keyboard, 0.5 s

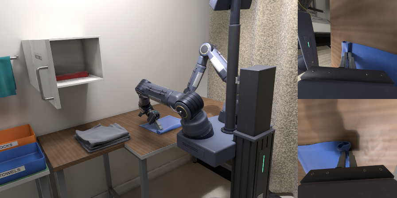R 236 646 1547, -9 99 11, 61 14 -78, 10. L 43 641 1443, 46 64 -61, -38 77 52, 3. Base. Camera 665, -2 28 96, 100 6 0

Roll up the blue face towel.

R> x3 L> f1 z13
